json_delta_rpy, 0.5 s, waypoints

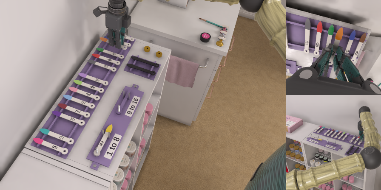R 861 -129 63, 0 0 -100, 27 -96 0, 13. Camera 289 515 862, 33 -51 -79, -77 -63 9

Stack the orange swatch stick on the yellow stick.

{"arm": {"position": {"x": -87.1, "y": 119.9, "z": 18.3}, "rotation": {"roll": -0.4, "pitch": 0.0, "yaw": -30.7}, "grip": 0.06}}
